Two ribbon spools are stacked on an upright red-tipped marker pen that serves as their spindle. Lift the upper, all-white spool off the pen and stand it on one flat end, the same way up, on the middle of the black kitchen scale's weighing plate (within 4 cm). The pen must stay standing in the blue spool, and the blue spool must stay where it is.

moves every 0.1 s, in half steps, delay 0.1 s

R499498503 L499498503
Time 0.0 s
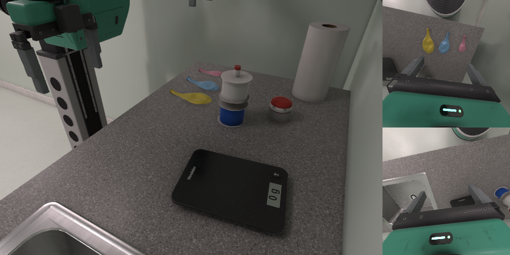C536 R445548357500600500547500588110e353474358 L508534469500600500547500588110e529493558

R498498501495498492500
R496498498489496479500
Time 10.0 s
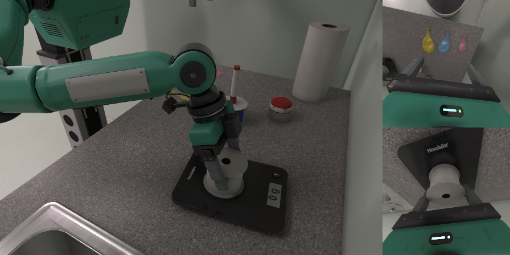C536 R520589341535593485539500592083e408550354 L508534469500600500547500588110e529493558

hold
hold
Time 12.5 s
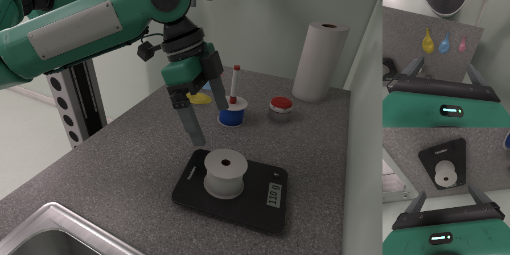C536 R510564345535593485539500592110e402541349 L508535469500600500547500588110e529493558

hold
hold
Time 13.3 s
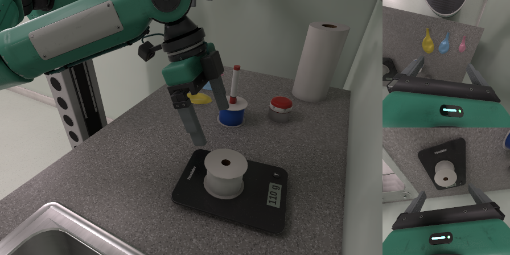C536 R511564345535593485539500592110e402541349 L508535469500600500547500588110e529493558

done
